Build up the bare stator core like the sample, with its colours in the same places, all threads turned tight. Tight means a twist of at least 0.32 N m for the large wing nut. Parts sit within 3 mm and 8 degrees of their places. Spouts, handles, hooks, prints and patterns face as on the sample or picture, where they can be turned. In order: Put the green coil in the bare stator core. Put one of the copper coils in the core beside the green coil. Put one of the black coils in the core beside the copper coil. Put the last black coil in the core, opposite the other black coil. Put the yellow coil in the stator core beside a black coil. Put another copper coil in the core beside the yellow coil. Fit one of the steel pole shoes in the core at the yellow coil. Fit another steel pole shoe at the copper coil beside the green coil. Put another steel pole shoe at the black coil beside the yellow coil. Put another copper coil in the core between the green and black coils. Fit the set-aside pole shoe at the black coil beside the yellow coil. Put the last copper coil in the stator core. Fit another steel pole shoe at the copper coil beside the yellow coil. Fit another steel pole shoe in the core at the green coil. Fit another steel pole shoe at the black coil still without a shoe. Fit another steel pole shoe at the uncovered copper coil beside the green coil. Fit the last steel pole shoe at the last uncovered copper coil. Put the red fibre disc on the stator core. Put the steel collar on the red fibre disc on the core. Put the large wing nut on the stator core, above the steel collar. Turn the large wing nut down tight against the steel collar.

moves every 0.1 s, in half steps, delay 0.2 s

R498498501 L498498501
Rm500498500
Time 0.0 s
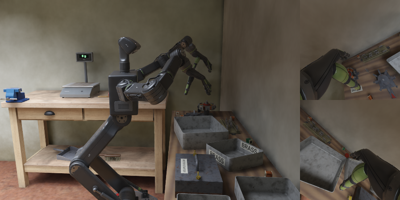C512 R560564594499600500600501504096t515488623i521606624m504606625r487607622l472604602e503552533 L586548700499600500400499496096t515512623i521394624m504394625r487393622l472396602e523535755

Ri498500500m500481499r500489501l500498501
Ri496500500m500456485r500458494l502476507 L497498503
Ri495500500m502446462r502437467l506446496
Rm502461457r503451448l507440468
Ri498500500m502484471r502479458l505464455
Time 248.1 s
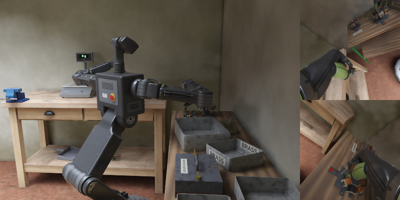C512 R557610688501600507509493599004t514533624i516559625m506544574r490540566l478539560e570571586 L458585756500600500402500478000t515464624i516442625m506457575r490460566l479461559e365562746

R502548487m500500497r500500497l500500497
R501538489m500500497r500500497
R502526493
R501514498m500500497r500501498l500501498
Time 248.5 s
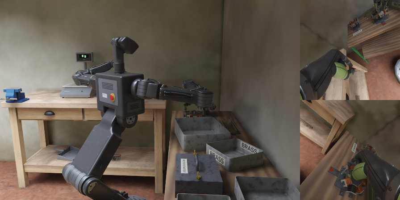C512 R557610688501600507509493599003t515533624i516560625m506544571r490540562l479539556e570571586 L459585756500600500402500478000t515464624i516442625m506457575r490460566l479461559e365562747

R502504499
R502500499t500504499i500496499m500499500r499500500l501500500
R501496498t501501500i500499500m500499503r500499503l501499503e502488508
R499492498t500499500i499502500m500499504r500498504l500498503
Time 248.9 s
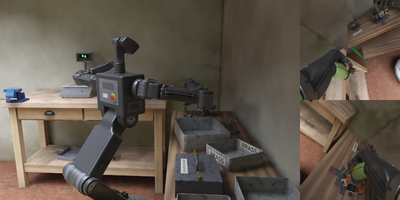C512 R558610688500600503509497600003t515534624i516559625m507544567r490541560l479540554e570571587 L459585756500600500402500478000t515464624i516442625m506457575r490460566l479461559e365562747

R500490500t500500501i500502500m500500506r500500505l500499504
R501490502t500505499i500496499m500501503r500501502l500500502
R501492504i501495499m500501498r500501498l500501499
R502494506t500502499i500501500m500500501r500500501l500500501
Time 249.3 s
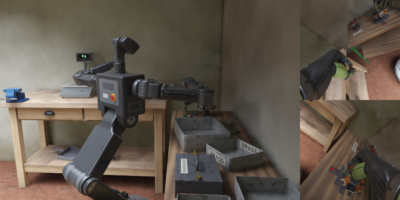C512 R558609688499600502509498600003t515533625i516560625m507543573r490540565l479539558e571569588 L459585756500600500402500478000t515464624i516442625m506457575r490460566l479461559e365563747

R502496506t500498501i500503501
Rt500497501
R500498500
hold
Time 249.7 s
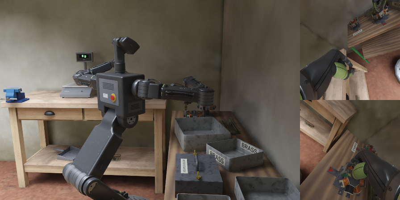C512 R558608690499600502509498600000t515536624i516559625m507543574r490540566l478539559e571569590 L459585756500600500402500478000t515464624i516442625m506457575r490460566l479461559e365562747

hold
R498506499
R496510499
R497510497
R498510492
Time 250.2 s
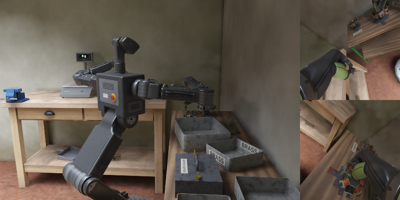C512 R558609690499600502509498600001t515535624i516559625m507543574r490540566l478539560e571569590 L459585756500600500402500478000t515464624i516442625m506457575r490460566l479461559e365562747

R499512490
R499514490t500498501
R500516492
R500514492t500498501
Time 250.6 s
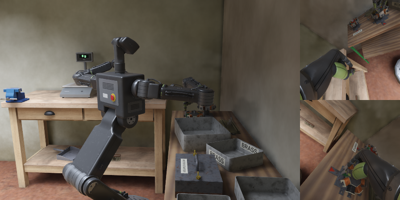C512 R557609689500600502509498600000t515536624i516559625m507543574r490540566l478539560e571570589 L459585756500600500402500478000t515464624i516442625m506457575r490460566l479461559e365562747

R500514494i499500500
hold
hold
Rt501498500
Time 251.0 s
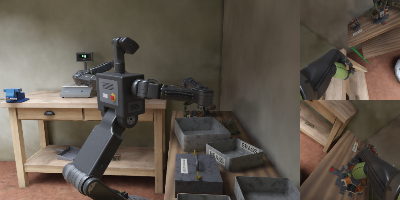C512 R557609688500600503509497600001t514535624i516559625m507543574r490540566l478539560e570570588 L459585756500600500402500478000t515464624i516442625m506457575r490460566l479461559e365562746

R503516495i500500501
R503520495
R502526493
R502534493
R504542493
R506546492i499502500
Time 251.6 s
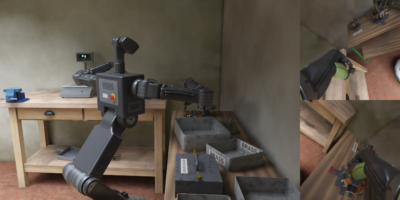C512 R557609688500600504509496600001t515535624i516558626m507543574r490540566l478539560e570570588 L459585756500600500402500478000t515464624i516442625m506457575r490460566l479461559e365562746

R508546491
hold
hold
hold
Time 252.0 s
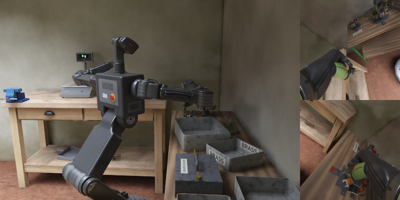C512 R557612688500600504509496600001t515535624i516558625m507543574r490540566l478539560e570571587 L459585756500600500402500478000t515464624i516442625m506457575r490460566l479461559e365562747

R505526494i499502501
R503518495t499498502
R501510498
R499500498
R499490498i499502500
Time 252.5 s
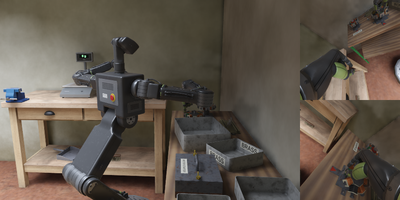C512 R557612688500600504509496600001t516535624i516558625m507543575r490540566l478539560e570571588 L459585756500600500402500478000t515464624i516442625m506457575r490460566l479461559e365562747

R506478498
R528466502501500496500t500500499i500500499
R554462505500500494500t500498499i500503500
R579470506500502492500t500486499i499515500
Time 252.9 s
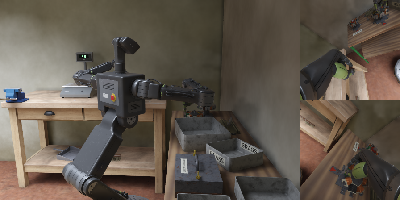C512 R557610688499600502509498600003t515533626i515560626m507543575r490540566l478539560e571570589 L460585756500600500402500478000t515464624i516442625m506457575r490460566l479461559e365563747

R594482507500502492500t500485499
R598490508500500492500
R598496508499500490500e504494520
R598500508499500490500e505496524
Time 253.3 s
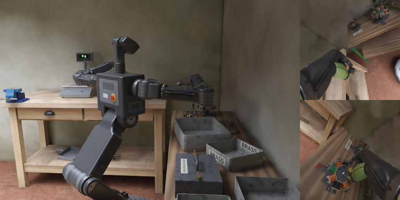C512 R573604690505600502510498599019t515523625i515572626m507543575r490540566l478539560e571568590 L459585756500600500402500478000t515464624i516442625m506457575r490460566l479461559e365562747

R598504508499500490500e506498525
R598510508500500492500
R598508508502500491500
R598512506499500490500
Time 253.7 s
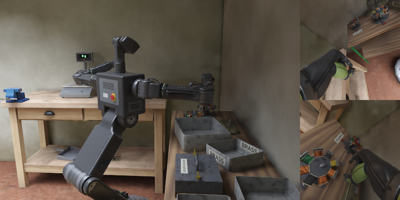C512 R595604692512599501510498599025t515518624i515575626m507543575r490540566l478539560e572568595 L459585756500600500402500478000t515464624i516442625m506457575r490460566l479461559e365562746

R596516507499502490500
R594522507499502490500
R592530508499500490500
R584538508501500489500
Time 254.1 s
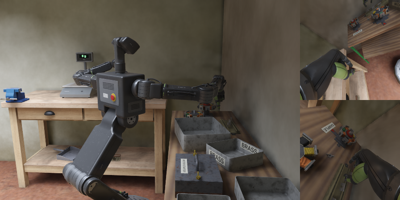C512 R618607694518598500510498599026t515518624i515575626m507543575r490540566l478539560e573569604 L460585756500600500402500478000t515464624i516442625m506457575r490460566l479461559e365562746

R571546506502500491500
R545542503500500494500
R519532501
R506516498
